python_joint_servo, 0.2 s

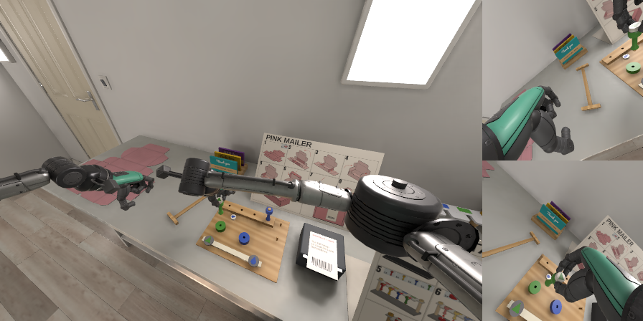R joints 81 -2 -88 87 38 -96 95, 461 140 163, 2 -1 -100, 99 -16 3, 15, tips 15 32 124, 24 62 125, 6 62 125, -10 43 56, -22 42 51. L joints 72 97 -82 115 80 -39 10, 436 401 153, 1 0 -100, -97 22 0, 28, tips 16 -17 107, 16 -77 108, 6 -44 74, -10 -41 66, -21 -39 60. Torso joints 300. Base. Head 9 31. Camera 120 14 572, 80 13 -58, 15 -99 -1
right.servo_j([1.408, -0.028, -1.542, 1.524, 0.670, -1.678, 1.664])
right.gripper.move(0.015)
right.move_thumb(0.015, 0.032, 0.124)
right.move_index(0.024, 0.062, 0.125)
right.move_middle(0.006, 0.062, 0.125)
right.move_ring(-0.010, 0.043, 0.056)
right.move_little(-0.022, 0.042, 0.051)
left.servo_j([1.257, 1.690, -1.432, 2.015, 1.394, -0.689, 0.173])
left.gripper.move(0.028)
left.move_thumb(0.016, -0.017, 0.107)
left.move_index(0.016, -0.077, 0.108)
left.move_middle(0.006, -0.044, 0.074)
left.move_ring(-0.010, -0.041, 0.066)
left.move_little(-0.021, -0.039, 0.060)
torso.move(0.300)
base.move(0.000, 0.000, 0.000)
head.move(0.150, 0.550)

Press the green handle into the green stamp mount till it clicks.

right.servo_j([1.409, -0.042, -1.540, 1.521, 0.669, -1.676, 1.656])
right.gripper.move(0.001)
right.move_thumb(0.016, 0.044, 0.120)
right.move_index(0.023, 0.057, 0.123)
right.move_middle(0.006, 0.055, 0.122)
right.move_ring(-0.011, 0.043, 0.056)
right.move_little(-0.021, 0.041, 0.051)
left.move_thumb(0.016, -0.016, 0.106)
head.move(0.148, 0.550)
